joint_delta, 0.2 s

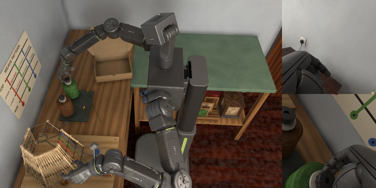R joints 95 28 -114 67 96 -48 18, 649 -160 189, -20 -7 -98, 91 35 -21, 26, tips 12 20 104, 20 58 105, 6 58 105, -8 34 50, -18 33 45. L joints -45 60 76 127 67 -62 84, 414 489 426, 71 -41 -58, -53 -85 -5, 30, tips 12 -10 104, 12 -69 105, 6 -36 62, -9 -34 55, -18 -33 50. Torso joints 792. Base. Camera 105 819 1358, 5 -61 -79, -100 -7 0

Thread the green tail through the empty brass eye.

R552455410534403441977485t502523493i498486496m500489496r500500498l500500499 L500499502500502498499500t500500500i500500500m500500499l500500500
